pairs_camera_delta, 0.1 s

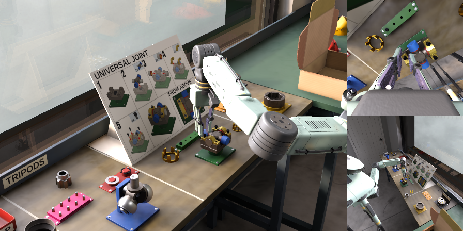R 96 39 1515, 0 87 49, 95 -15 27, 17. Base. Camera 876, 0 -87 -49

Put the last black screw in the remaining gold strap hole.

position x=-9 y=-16 z=-4 rotation rx=+0.0 ry=-3.3 rz=-1.9
